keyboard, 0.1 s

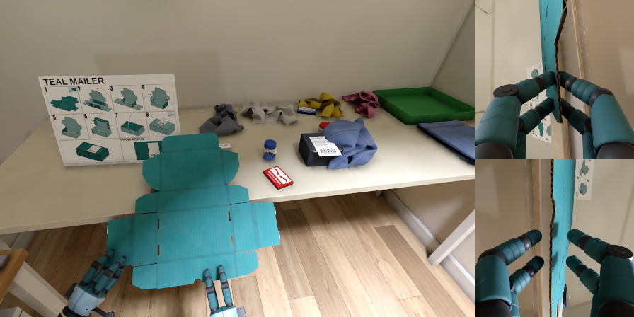R -59 637 306, -27 -30 91, 1 -95 -31, 28, tips 19 -22 131, 19 22 131, -19 22 131, -19 -22 131. L -325 601 332, 45 -27 85, -14 92 37, 0, tips 19 7 131, 19 -5 130, -19 -6 130, -19 6 131. Base. Head -9 38. Camera 1323, 0 62 79, 100 0 0

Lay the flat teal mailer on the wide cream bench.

R> d8 r4 s11
